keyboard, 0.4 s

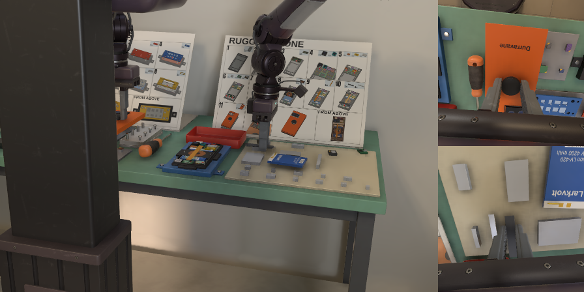R 125 405 1256, 0 100 0, -25 0 -97, 13. L -245 331 1231, 0 100 0, -97 0 24, 28. Base. Camera 1283, 1 31 95, 100 -2 0

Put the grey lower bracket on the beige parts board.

R> f3 z10 L> x28
